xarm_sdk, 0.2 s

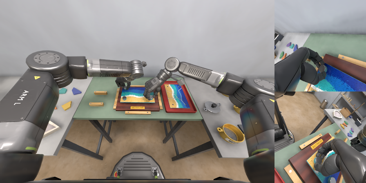R 447 -89 73, 0 1 -100, -36 93 0, 17, tips 15 30 124, 23 61 125, 6 62 125, -10 42 56, -22 41 51. L 534 82 74, 1 0 -100, -60 -80 -1, 18, tips 15 -30 124, 24 -63 125, 6 -62 125, -10 -43 56, -22 -42 51. Base. Head 0 46. Camera 92 -1 526, 66 0 -75, 0 -100 0
right.set_servo_cartesian([447.0, -88.6, 73.3, 179.7, 0.1, -158.7])
right.set_gripper_position(150)
right.move_thumb(15.4, 29.8, 124.1)
right.move_index(23.5, 61.4, 125.2)
right.move_middle(5.9, 62.2, 125.4)
right.move_ring(-10.1, 42.4, 56.1)
right.move_little(-21.9, 41.5, 50.8)
left.set_servo_cartesian([534.3, 81.7, 73.8, -179.7, -0.2, -36.5])
left.set_gripper_position(157)
left.move_thumb(15.1, -29.6, 124.2)
left.move_index(23.6, -62.7, 125.2)
left.move_middle(5.9, -62.0, 125.0)
left.move_ring(-10.1, -42.9, 55.8)
left.move_little(-21.9, -41.5, 50.8)
base.move(0.0, 0.0, 0.0)
head.move(0.0, 46.2)

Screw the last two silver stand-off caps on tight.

right.set_servo_cartesian([446.9, -89.0, 68.2, 179.7, 0.1, -158.9])
right.set_gripper_position(17)
right.move_thumb(17.2, 46.2, 119.2)
right.move_index(22.7, 53.2, 123.2)
right.move_middle(5.9, 53.8, 122.2)
right.move_ring(-10.2, 42.6, 56.0)
right.move_little(-21.5, 41.5, 50.7)
left.set_servo_cartesian([534.2, 81.8, 68.4, -179.6, -0.2, -36.5])
left.set_gripper_position(20)
left.move_thumb(16.7, -42.1, 121.1)
left.move_index(22.5, -56.4, 123.3)
left.move_middle(5.8, -56.9, 123.0)
left.move_ring(-10.7, -42.4, 56.2)
left.move_little(-21.3, -41.0, 51.3)
base.move(-0.1, -0.1, 0.0)
